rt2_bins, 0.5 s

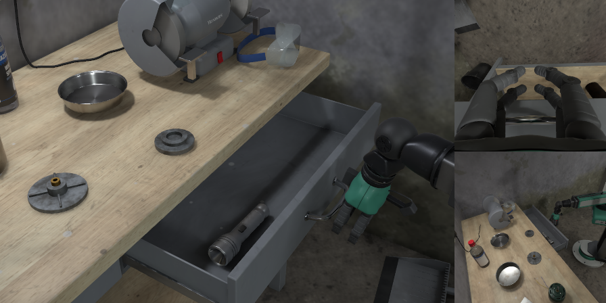R 527 287 728, 15 17 -97, -73 68 0, 14, tips 18 -15 147, 18 15 147, -18 15 147, -18 -15 147. Camera -236 654 1509, 80 -12 -59, -16 -99 -1

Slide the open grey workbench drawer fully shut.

0 158 161 130 134 122 128 227 128 128 128 128 128 128 128 128 128 128 128 128
